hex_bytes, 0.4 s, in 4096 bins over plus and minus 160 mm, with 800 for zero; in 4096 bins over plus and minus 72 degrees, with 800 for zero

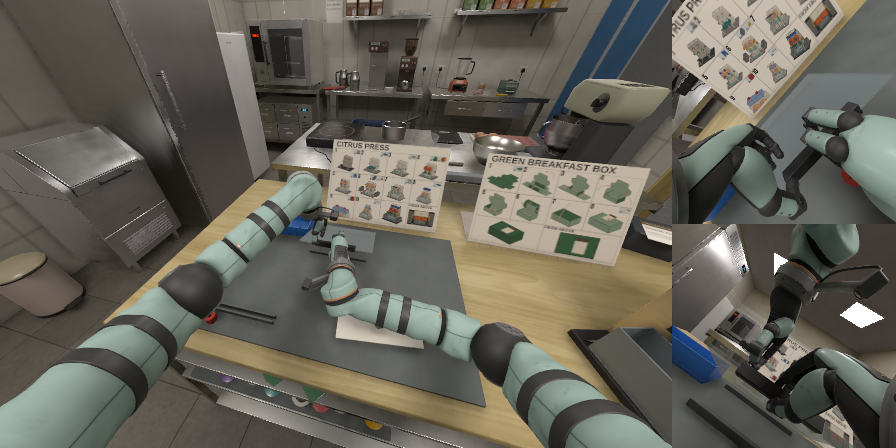R -6 459 469, -11 66 74, 17 -72 67, 13, tips 12 27 105, 17 51 105, 3 53 105. L -51 455 486, -7 96 -27, -24 -28 -93, 18, tips 14 -18 91, 14 -61 91, 6 -37 61. Base. Camera 551, 0 63 78, 100 0 0

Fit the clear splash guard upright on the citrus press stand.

8189F77C98357E580EFFF8008008008008008008008008006C1A296448417ED881C46800800800800800800800801811800800800
